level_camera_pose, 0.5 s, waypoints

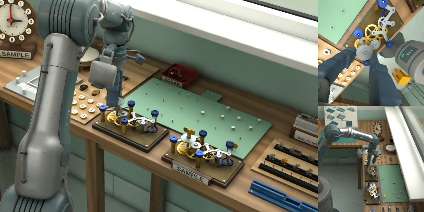R -92 859 1272, -3 98 -19, -14 -19 -97, 39. Base. Camera 934, 3 56 83, 100 -5 0
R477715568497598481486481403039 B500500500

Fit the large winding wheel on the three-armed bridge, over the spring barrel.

R477717568497598481486481403036
